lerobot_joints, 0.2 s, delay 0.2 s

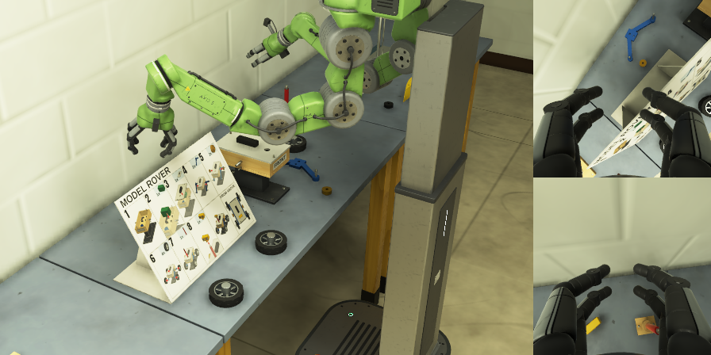R joints 15 -14 53 74 28 -74 102, 644 -322 261, 76 -9 -64, -12 -99 0, 32, tips 18 -24 146, 18 24 147, -18 25 147, -18 -24 146. L joints 38 1 63 61 75 -145 65, 511 441 315, 34 -9 -94, -76 -61 -22, 55, tips 18 36 146, 18 -36 146, -18 -36 146, -18 36 146. Torso joints 828. Base. Camera -632 1773 1293, 43 -73 -53, -86 -51 0
{"right_j1.pos": 15.1, "right_j2.pos": -14.4, "right_j3.pos": 52.7, "right_j4.pos": 73.7, "right_j5.pos": 27.8, "right_j6.pos": -73.6, "right_j7.pos": 101.7, "right_grip.pos": 25, "right_thumb_x.pos": 18.4, "right_thumb_y.pos": -23.8, "right_thumb_z.pos": 146.5, "right_index_x.pos": 18.4, "right_index_y.pos": 23.9, "right_index_z.pos": 146.6, "right_middle_x.pos": -18.4, "right_middle_y.pos": 24.6, "right_middle_z.pos": 147.0, "right_ring_x.pos": -18.4, "right_ring_y.pos": -24.1, "right_ring_z.pos": 146.4, "left_j1.pos": 37.8, "left_j2.pos": 0.6, "left_j3.pos": 63.5, "left_j4.pos": 60.9, "left_j5.pos": 75.5, "left_j6.pos": -145.0, "left_j7.pos": 65.3, "left_grip.pos": 44, "left_thumb_x.pos": 18.4, "left_thumb_y.pos": 35.8, "left_thumb_z.pos": 146.3, "left_index_x.pos": 18.4, "left_index_y.pos": -35.7, "left_index_z.pos": 146.2, "left_middle_x.pos": -18.4, "left_middle_y.pos": -36.1, "left_middle_z.pos": 146.2, "left_ring_x.pos": -18.4, "left_ring_y.pos": 35.7, "left_ring_z.pos": 146.0, "t1.pos": 827.6, "forward.pos": 0.0, "left.pos": 0.0, "turn_left.pos": 0.0}

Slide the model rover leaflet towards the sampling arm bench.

{"right_j1.pos": 15.1, "right_j2.pos": -14.3, "right_j3.pos": 52.6, "right_j4.pos": 73.6, "right_j5.pos": 27.8, "right_j6.pos": -73.5, "right_j7.pos": 101.6, "right_grip.pos": 25, "right_thumb_x.pos": 18.4, "right_thumb_y.pos": -23.8, "right_thumb_z.pos": 146.5, "right_index_x.pos": 18.4, "right_index_y.pos": 24.7, "right_index_z.pos": 146.5, "right_middle_x.pos": -18.4, "right_middle_y.pos": 25.1, "right_middle_z.pos": 146.8, "right_ring_x.pos": -18.4, "right_ring_y.pos": -25.2, "right_ring_z.pos": 146.7, "left_j1.pos": 37.7, "left_j2.pos": 0.5, "left_j3.pos": 63.5, "left_j4.pos": 61.0, "left_j5.pos": 75.4, "left_j6.pos": -145.0, "left_j7.pos": 65.4, "left_grip.pos": 44, "left_thumb_x.pos": 18.4, "left_thumb_y.pos": 35.5, "left_thumb_z.pos": 146.3, "left_index_x.pos": 18.4, "left_index_y.pos": -35.9, "left_index_z.pos": 146.2, "left_middle_x.pos": -18.4, "left_middle_y.pos": -36.4, "left_middle_z.pos": 146.2, "left_ring_x.pos": -18.4, "left_ring_y.pos": 36.0, "left_ring_z.pos": 146.1, "t1.pos": 827.5, "forward.pos": 0.3, "left.pos": 0.2, "turn_left.pos": 0.0}
